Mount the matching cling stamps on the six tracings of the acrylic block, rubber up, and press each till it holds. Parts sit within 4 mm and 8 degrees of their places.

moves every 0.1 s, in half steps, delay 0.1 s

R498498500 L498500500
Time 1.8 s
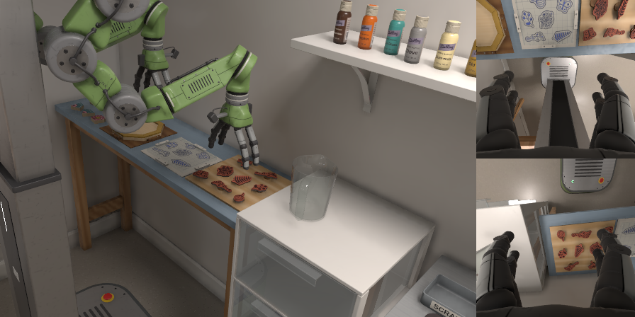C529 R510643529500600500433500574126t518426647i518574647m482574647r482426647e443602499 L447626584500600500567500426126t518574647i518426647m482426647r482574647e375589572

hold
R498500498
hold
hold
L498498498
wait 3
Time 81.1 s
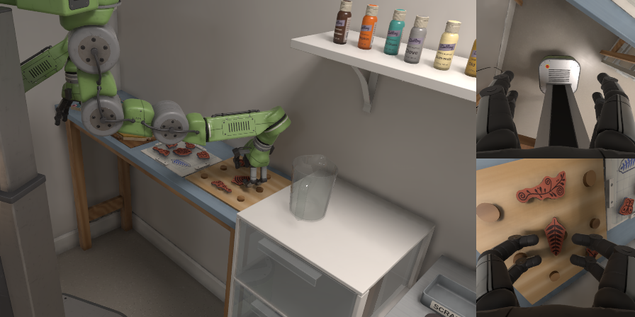C529 R522684570474592531458461582046t519469631i518531631m482530631r482469631e465622526 L385657588500600500595500468126t518574647i518426647m482426647r482574647e328620543

R496500499
R494508503
R493518505502498498500
R493522507
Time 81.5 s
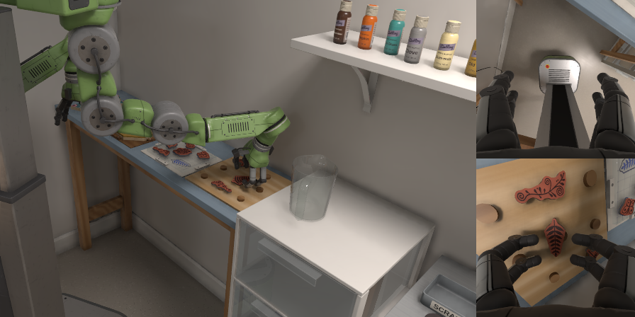C529 R522684570474592531458461582046t519469631i518531631m482530631r482469631e465622526 L385657588500600500595500468126t518574647i518426647m482426647r482574647e328620543

R491520507
R493514505
R490516504
R490518504
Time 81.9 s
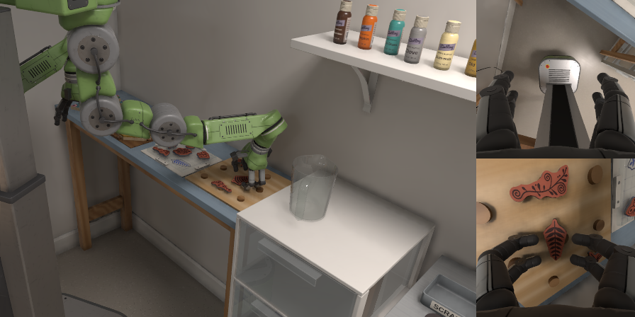C529 R522688571476592531456462581046t519469631i518531631m482530631r482469630e464624527 L385657588500600500595500468126t518574647i518426647m482426647r482574647e328620543

hold
R492518503r500501501
hold
hold
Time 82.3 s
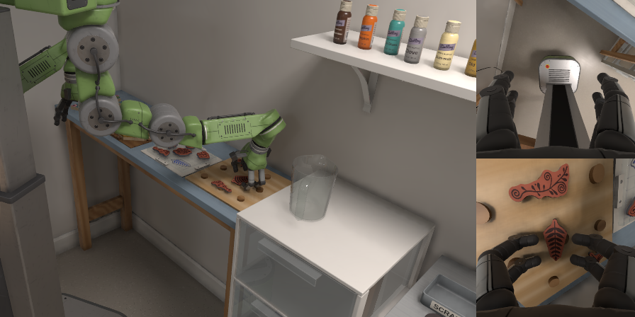C529 R521688571477593530456463582046t519469631i518531631m482530631r482469630e464624527 L385657588500600500595500468126t518574647i518426647m482426647r482574647e328620543

R496504501t500501500i500497500m500498500r500502502
R497494496t500499500i500498499m500498499r500501501
R493494491t500503499i500493498m500493498r500506499
R482494489t500506498i500490497m500490497r500510497
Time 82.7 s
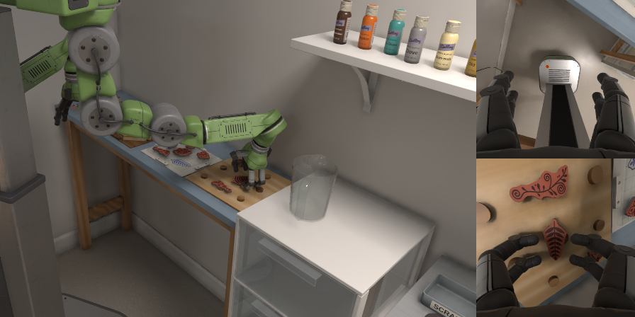C529 R521687571476592530457462582044t519469631i518529631m482528630r482470631e464624527 L385657588500600500595500468126t518574647i518426647m482426647r482574647e328620543

R478494487t500507498i500490497m500490497r500510497
R480494489t500500501i500504501m500504501r500498501
R487496492i500507502
R493498495
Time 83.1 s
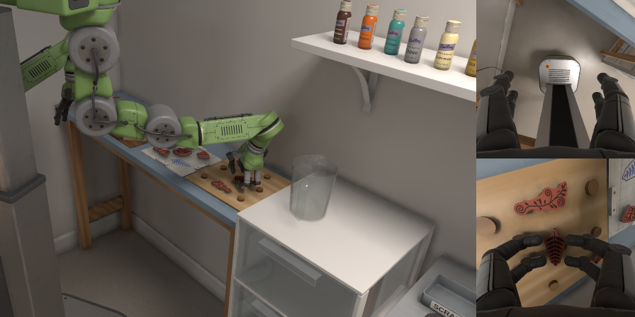C529 R518687569475592531457461581033t519474630i518523629m482523629r482476629e461624525 L385657588500600500595500468126t518574647i518426647m482426647r482574647e328620543

Rt500499500m500503501
hold
hold
hold
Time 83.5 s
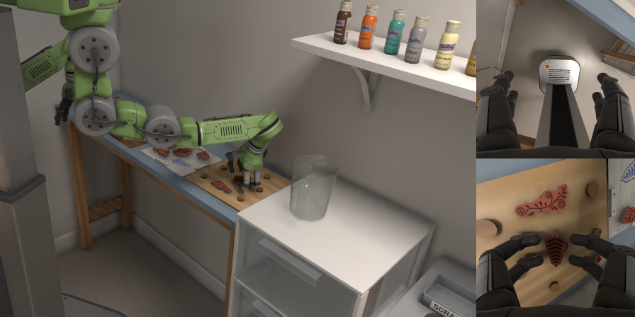C529 R518687568474592531457460581040t519472631i518527630m482528630r482472630e460625525 L385657588500600500595500468126t518574647i518426647m482426647r482574647e328620543

hold
R496504501
R494508503498498500500
R494510503
R494508503
R494506501
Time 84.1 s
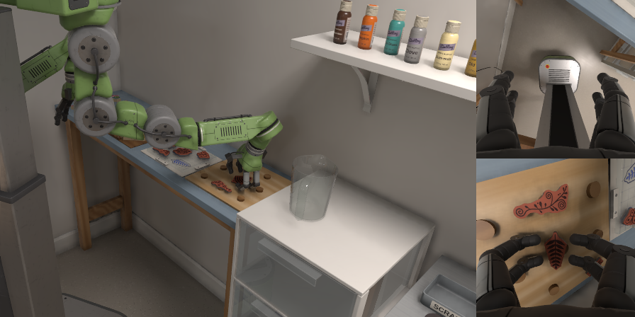C529 R517688569474592530456461581040t519472631i518527630m482528630r482472630e461625525 L385657588500600500595500468126t518574647i518426647m482426647r482574647e328620543

R496504501500500500500
hold
R496502501
Rr500500501
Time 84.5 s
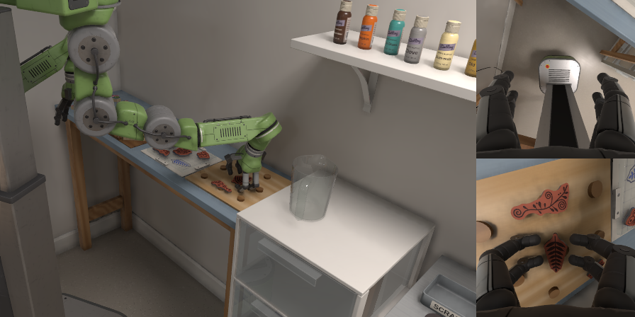C529 R517689569474592530456461581040t519472631i518527630m482528630r482472630e460625525 L385657588500600500595500468126t518574647i518426647m482426647r482574647e328620543

hold
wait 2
Rt500505500i500495500m500495500r500505500
hold
Rm500495500r500505500
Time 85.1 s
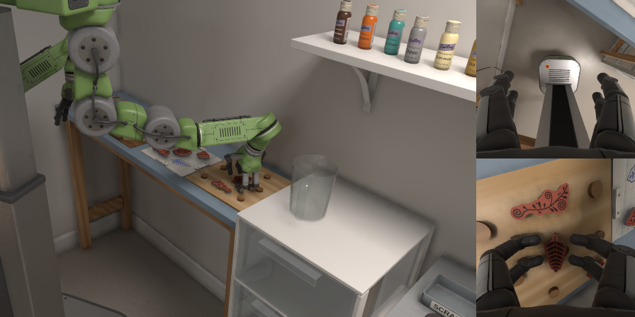C529 R517689569474592530456462581038t519473631i518527630m482527630r482473631e460626525 L385657588500600500595500468126t518574647i518426647m482426647r482574647e328620543

Rt500502500i500495500m500495500r500505500
Rt500502500i500495500m500495500r500505500
Rt500502500m500495500r500505500
Rt500503500i500495500m500500501r500500501
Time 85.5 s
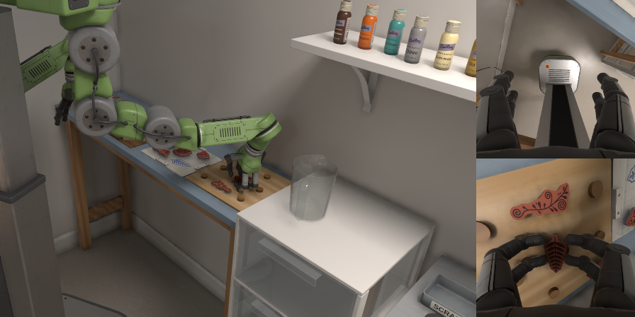C529 R517690569474592530456462581027t519478631i518520630m482520630r482479630e460626525 L385657588500600500595500468126t518574647i518426647m482426647r482574647e328620543

Rt500504500i500496500m500501500
Rt500504500i500495501
Rt500504500i500495501
Rt500503500i500495500
